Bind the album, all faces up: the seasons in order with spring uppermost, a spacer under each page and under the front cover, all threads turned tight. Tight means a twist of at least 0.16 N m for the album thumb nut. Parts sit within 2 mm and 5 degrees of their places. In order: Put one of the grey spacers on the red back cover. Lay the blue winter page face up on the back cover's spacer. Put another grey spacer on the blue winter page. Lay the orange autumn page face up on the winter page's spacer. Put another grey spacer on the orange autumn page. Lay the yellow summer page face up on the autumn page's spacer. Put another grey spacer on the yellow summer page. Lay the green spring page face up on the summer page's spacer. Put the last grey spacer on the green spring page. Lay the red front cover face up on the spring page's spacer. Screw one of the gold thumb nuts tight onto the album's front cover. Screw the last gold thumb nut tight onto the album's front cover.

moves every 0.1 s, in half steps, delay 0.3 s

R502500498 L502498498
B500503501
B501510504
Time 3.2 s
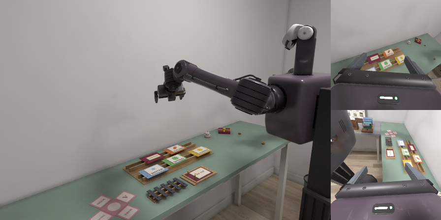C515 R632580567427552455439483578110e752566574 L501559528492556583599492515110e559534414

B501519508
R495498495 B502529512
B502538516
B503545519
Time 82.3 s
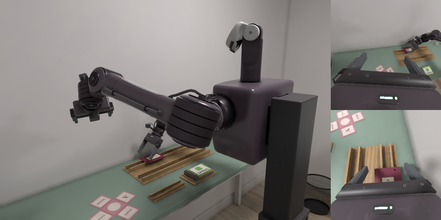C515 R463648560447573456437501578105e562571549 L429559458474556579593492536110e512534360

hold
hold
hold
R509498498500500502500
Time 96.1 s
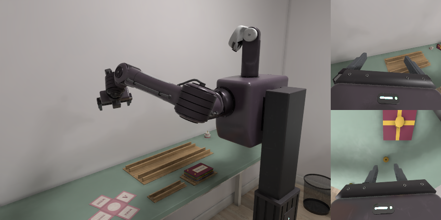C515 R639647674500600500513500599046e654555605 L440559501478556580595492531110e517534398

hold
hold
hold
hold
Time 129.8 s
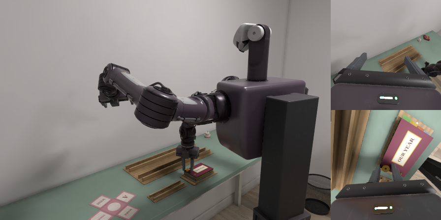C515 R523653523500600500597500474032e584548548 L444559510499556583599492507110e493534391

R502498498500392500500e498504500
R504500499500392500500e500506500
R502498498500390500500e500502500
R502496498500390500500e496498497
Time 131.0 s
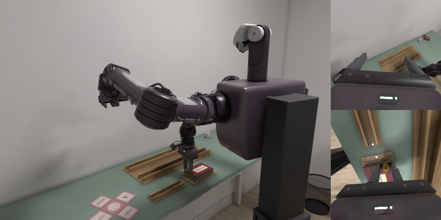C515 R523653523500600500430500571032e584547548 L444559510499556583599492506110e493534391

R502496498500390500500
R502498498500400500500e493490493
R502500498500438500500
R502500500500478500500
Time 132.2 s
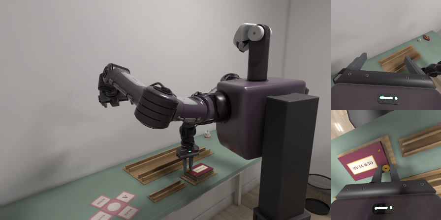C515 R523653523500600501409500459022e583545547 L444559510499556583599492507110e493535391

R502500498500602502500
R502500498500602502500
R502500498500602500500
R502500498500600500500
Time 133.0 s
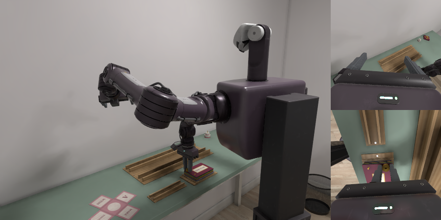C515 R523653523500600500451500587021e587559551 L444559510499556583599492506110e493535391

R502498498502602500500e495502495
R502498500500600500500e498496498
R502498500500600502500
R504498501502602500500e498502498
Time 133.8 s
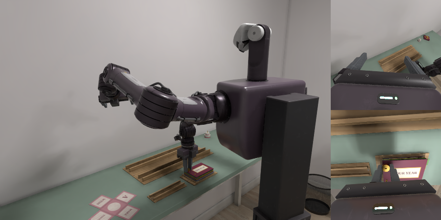C515 R523653523500600500587500550021e587561551 L444559510499556583599492506110e493535391

R502498500502602500500e495496495
R502498500500602500500e498500498
R502498500500602500500e498500498
R502498498502602500500e497502495
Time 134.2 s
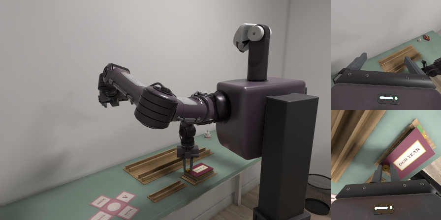C515 R523653523500600500597500475021e587560551 L444559510499556583599492506110e493535391

R502498498502604502500e496496497
R502498498500604502500
R504498501500596500500e496500497
R504498501500564500504
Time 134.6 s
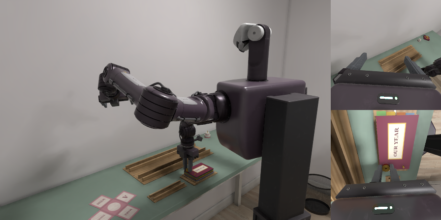C515 R523653523500600501552501414022e587560551 L444559510499556583599492507110e493535391

R502498498500528500500e498494498
hold
hold
R502498500500500500504
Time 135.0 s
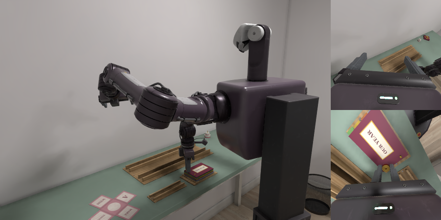C515 R523653523500600500506500400022e587560551 L444559510499556583599492506110e493535391

hold
hold
hold
hold
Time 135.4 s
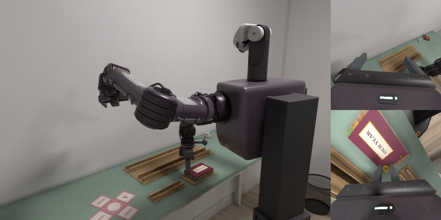C515 R523653523501600500505500400021e587560551 L444559510499556583599492506110e493535391

hold
R502498498502544502500e496506497
R502498498502588502500e496506497
R504498499500600500500
R504500499500592500500e502520498
R502500498500560502500
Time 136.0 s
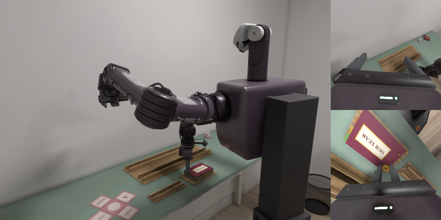C515 R523653523500600501483501401023e587560551 L444559510499556583599492507110e493535391

R502500500500526500504
R502500500500508500500
hold
hold
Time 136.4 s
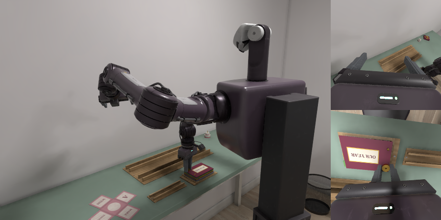C515 R523653523500600500434500425022e588563551 L444559510499556583599492506110e493535391

hold
hold
R502498498500502500510
hold
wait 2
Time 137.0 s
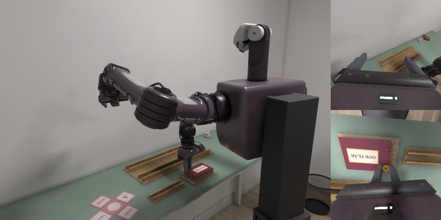C515 R523653523500600500433501426022e588563551 L444559510499556583599492507110e493535391

R504486499500498500514e498488500
R506464501e501462504
R517452509500492502500e508440514
R535454523500482500500e523430520
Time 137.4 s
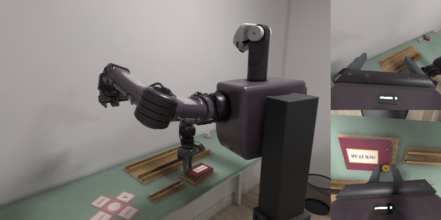C515 R523653523501600500433501426039e588563551 L444559510499556583599492506110e493535391

R558468541500470500500e545430533
R581486557500458500500e566446540
R596496566500450500500e582462543
R599498569500448500500e589468539
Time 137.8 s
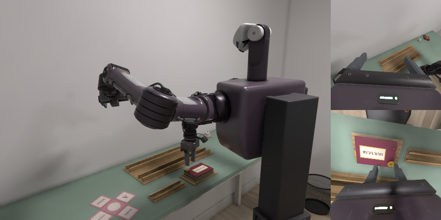C515 R530643528500600501443500417046e594548556 L444559510499556583599492506110e493535391

R597498569500448500500
R597500569500448498500
R597500569500448498500e596486520
R597498569500446500500
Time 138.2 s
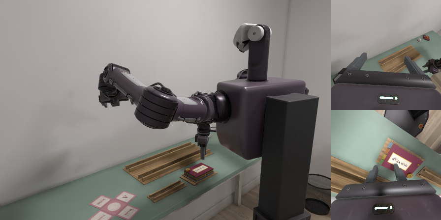C515 R552643543499600500479500402046e614540565 L444559510499556583599492506110e493535391

R597498569500446500500
R597500569500448500500
R597500569500448498500e585480489
R597498569500446498500e588496486
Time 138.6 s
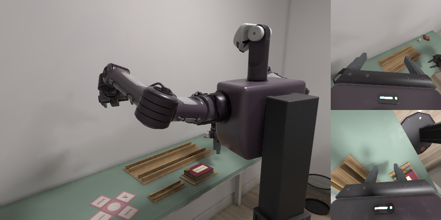C515 R573643559499600500520500402046e637536568 L444559510499556583599492506110e493535391

R597498571500446500500e595520483
R599500569500446500500e593530478
R599500569502446500500e580524474
R597500571502446498500e568522474
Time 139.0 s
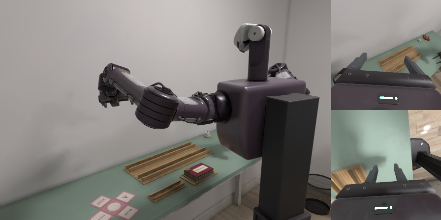C515 R594643574500600500557500418046e658536564 L444559510499556583599492506110e493535391

R597498571500446498500
R597498569500448500500e545518476
R595500568502448500500
R598500567502446500500
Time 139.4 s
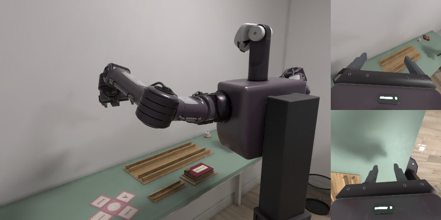C515 R616643590500600500585500447046e674541558 L444559510499556583599492506110e493535391

R597498569500446498500e516512491
R597498571500446498500e507512497
R593500568502446500500e500510502
R590498565502448500500e493510507
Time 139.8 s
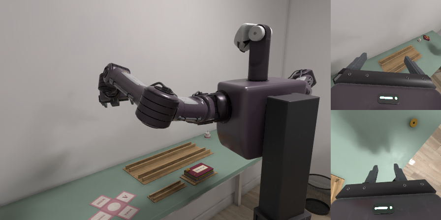C515 R638643605500600500599500484046e682544553 L444559510499556583599492506110e493535391

R579498555500456500500e483508513
R560498541500466498500
R538498525502478498500
R516498511502490500500
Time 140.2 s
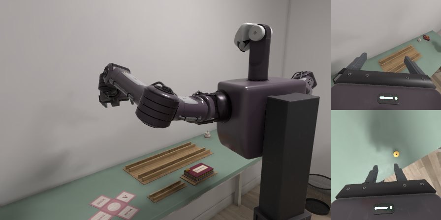C515 R655643618499600500598501518046e682545554 L444559510499556583600492506110e493535391

Re500510502
R500498498
hold
hold
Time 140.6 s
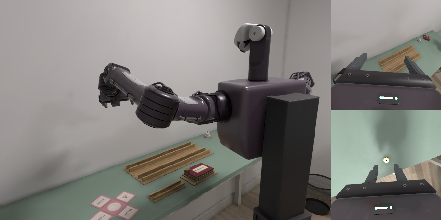C515 R662643623500600500595500532046e679547555 L444559510499556583599492506110e493534391

hold
hold
hold
R498498498
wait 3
R501516496
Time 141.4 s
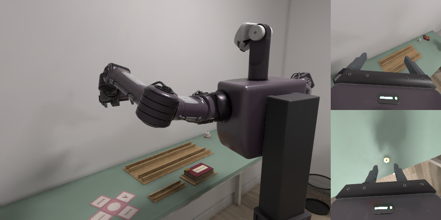C515 R662643623500600500595500531046e680547555 L444559510499556583599492506110e493534391

R503536494
R505556495
R503566496
R503562496e486534508
R503550496e489532504
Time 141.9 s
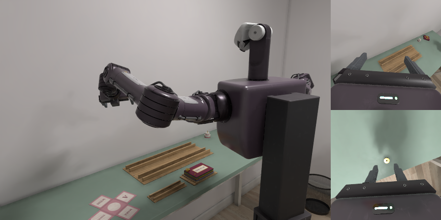C515 R662647623500600500595500531046e679549556 L444559510499556583599492506110e493534391

R500534498
R500520498500500500471
R500510498
hold
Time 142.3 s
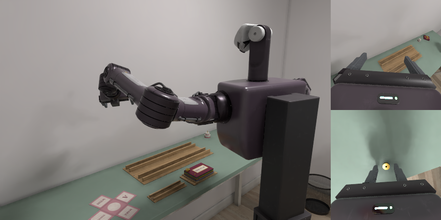C515 R663660622500600500595500531046e677556558 L444559510499556583599492507110e493535391

hold
hold
hold
R500496498
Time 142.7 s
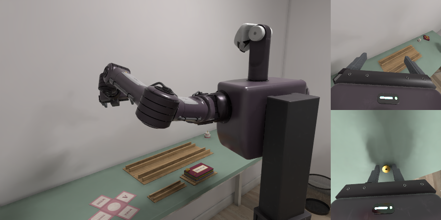C515 R663663622500600500595500531023e676557558 L444559510499556583599492506110e493535391

R500476498500500500494
R500448498
R499422496500498500500
R492412488500494500500
R472432473500482500500
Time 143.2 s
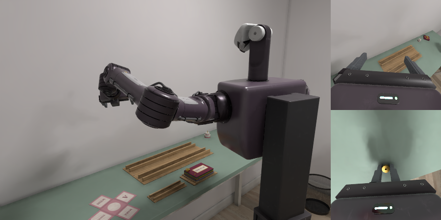C515 R663661622500600500595500531022e676556558 L444559510499556583599492507110e493535391

R451460455500468500500
R428482438500454500500
R414494427500444500500
R407500420498440500500e502490498
